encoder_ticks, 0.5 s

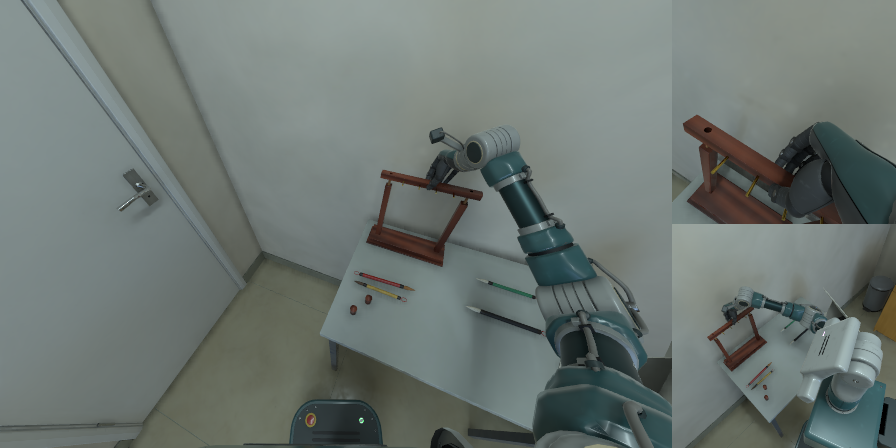R joints 50 45 -30 88 46 -77 40, 668 -280 322, 9 23 -97, 96 -27 2, 17, tips 15 27 124, 21 60 126, 4 59 125, -13 57 121, -28 55 109. Torso joints 826. Base. Camera 132 -4 744, 65 1 -76, 1 -100 0
2619,2556,1709,3047,2568,1176,2504,17,15,27,124,21,60,126,4,59,125,-13,57,121,-28,55,109,826,0,0,2048

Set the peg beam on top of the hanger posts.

2595,2561,1695,3044,2563,1213,2511,3,14,41,120,21,51,123,4,56,124,-12,56,121,-28,55,109,826,0,0,2048
